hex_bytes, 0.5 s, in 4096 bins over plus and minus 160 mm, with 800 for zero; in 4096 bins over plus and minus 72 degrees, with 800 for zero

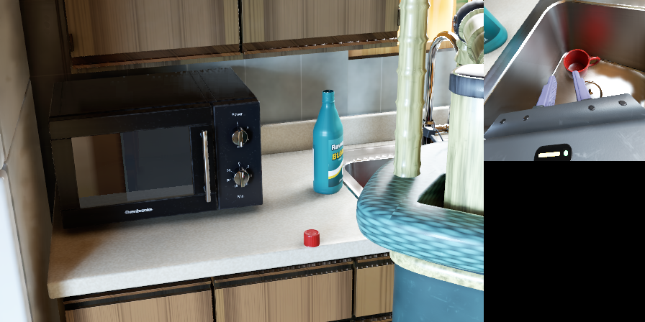R 404 747 1754, -55 66 51, 68 0 73, 32. Camera 913, -1 35 93, 100 4 0

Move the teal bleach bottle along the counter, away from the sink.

D254265B382A8877DC390
